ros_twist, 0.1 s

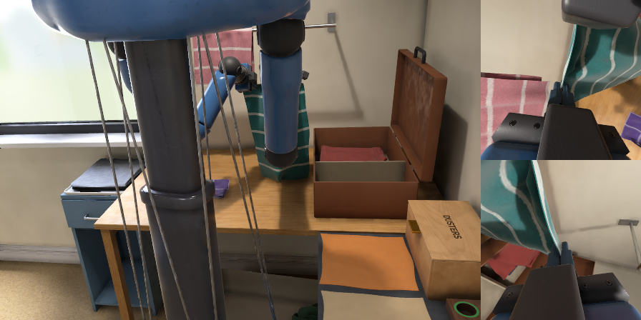R 611 -97 1172, 89 -7 -46, 46 10 88, 6. L 578 51 1171, 89 -1 -46, -46 -10 -88, 6. Base. Camera -895 -507 1516, 85 37 -38, 37 -93 -8

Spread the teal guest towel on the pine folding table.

right_twist: {linear: {x: 0.061, y: 0.031, z: 0.107}, angular: {x: 0.04, y: -0.20, z: 0.00}}
right_gripper: {position: 0.006}
left_twist: {linear: {x: 0.057, y: 0.023, z: 0.108}, angular: {x: 0.06, y: -0.22, z: -0.01}}
left_gripper: {position: 0.000}
cmd_vel: {linear: {x: 0.000, y: 0.000}, angular: {z: 0.00}}
